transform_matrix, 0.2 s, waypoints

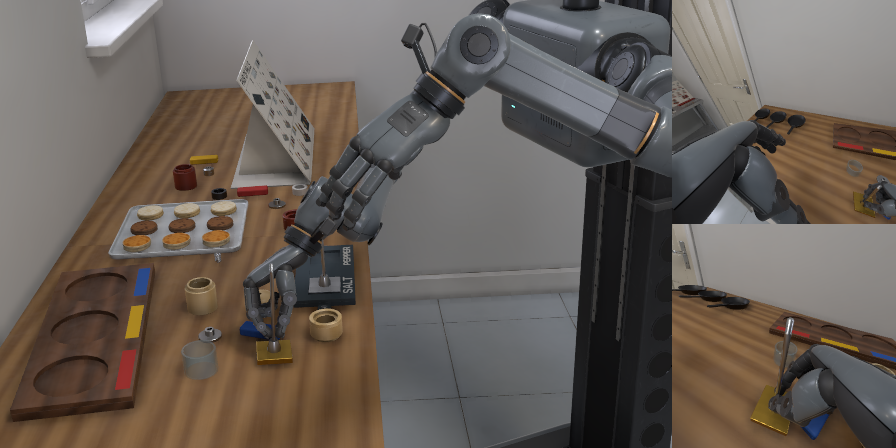R 677 109 895, 11 44 -89, 97 -26 -1, 0, tips 23 38 124, 24 56 123, 6 44 75, -13 40 67. L 600 338 1205, 14 -43 -89, -91 -41 5, 96, tips 17 13 122, 29 -106 123, 6 -107 125, -18 -107 121. Base. Camera 973 1288 1610, -30 -86 -41, -93 35 -6
right matrix: 0.235 0.966 0.111 0.677 0.862 -0.260 0.435 0.109 0.449 -0.006 -0.893 0.895; gripper: 0.000; thumb: 0.023 0.038 0.124; index: 0.024 0.056 0.123; middle: 0.006 0.044 0.075; ring: -0.013 0.040 0.067
left matrix: 0.389 -0.910 0.145 0.600 -0.802 -0.412 -0.433 0.338 0.453 0.052 -0.890 1.205; gripper: 0.096; thumb: 0.017 0.013 0.122; index: 0.029 -0.106 0.123; middle: 0.006 -0.107 0.125; ring: -0.018 -0.107 0.121
base: 0.000 0.000 0.000

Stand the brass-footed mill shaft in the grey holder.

right matrix: 0.233 0.966 0.113 0.677 0.862 -0.259 0.436 0.109 0.451 -0.004 -0.893 0.919; thumb: 0.025 0.045 0.122; index: 0.023 0.051 0.121
left matrix: 0.389 -0.910 0.145 0.599 -0.802 -0.412 -0.432 0.338 0.453 0.052 -0.890 1.205
